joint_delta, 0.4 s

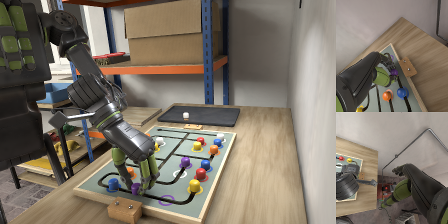R joints 98 15 -77 96 -117 97 -104, 511 9 311, 0 0 -100, 100 0 0, 96, tips 15 -12 123, 21 106 124, 4 106 125, -13 107 122, -28 104 102. L joints 34 12 -32 91 -3 -92 55, 562 154 36, 0 -2 -100, -89 -45 1, 14, tips 15 -32 124, 24 -62 125, 6 -61 125, -10 -43 56, -22 -42 51. Torso joints 387. Base. Camera 945 -40 329, -75 58 -31, 63 77 -8

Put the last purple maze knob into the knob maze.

L562510493395540560492486t501490497i499506498m500504498r500500500l500500500 B500500500
